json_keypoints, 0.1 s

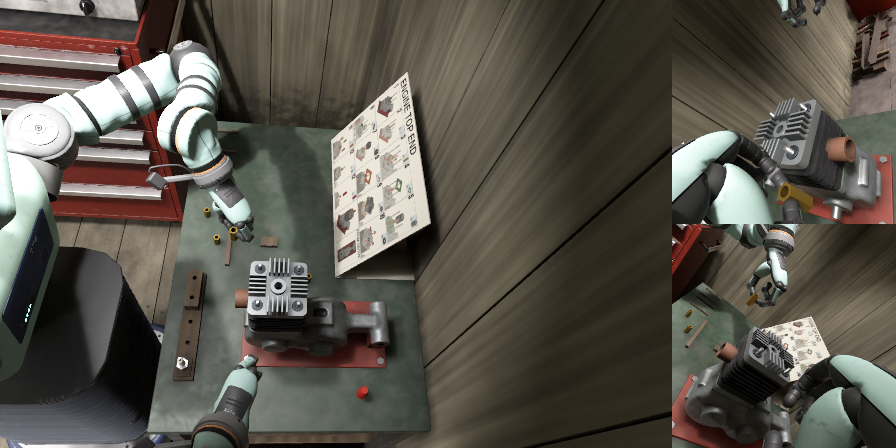R 475 -184 1081, 7 20 -98, 36 91 21, 14, tips 14 20 91, 14 58 92, 6 36 62. L 442 89 1054, 3 -3 -100, -76 65 -4, 4, tips 14 -26 90, 16 -47 92, 6 -38 53. Base. Camera 512 -331 1797, 12 51 -85, 99 -2 13
{"right": {"points": [466.1, -207.6, 1198.8, 468.9, -199.6, 1077.9, 481.3, -168.6, 1085.0], "thumb": [14.0, 20.4, 90.8], "index": [14.5, 58.2, 91.8], "middle": [5.6, 36.3, 62.0]}, "left": {"points": [437.9, 92.4, 1174.2, 433.0, 96.4, 1053.8, 450.9, 81.2, 1054.9], "thumb": [14.3, -26.4, 90.3], "index": [15.7, -47.5, 91.8], "middle": [5.7, -37.5, 52.6]}, "base": [0.0, 0.0, 0.000]}

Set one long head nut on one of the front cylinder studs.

{"right": {"points": [466.0, -207.9, 1198.8, 468.8, -199.8, 1077.9, 481.2, -168.9, 1085.0], "thumb": [14.3, 19.9, 90.7], "index": [14.5, 58.2, 91.7], "middle": [5.6, 36.2, 62.0]}, "left": {"points": [465.5, 58.9, 1194.8, 461.8, 60.2, 1074.4, 479.2, 50.4, 1075.5], "thumb": [15.7, -32.2, 87.9], "index": [16.6, -41.8, 89.1], "middle": [5.7, -37.6, 52.5]}, "base": [-0.1, 0.1, 0.000]}
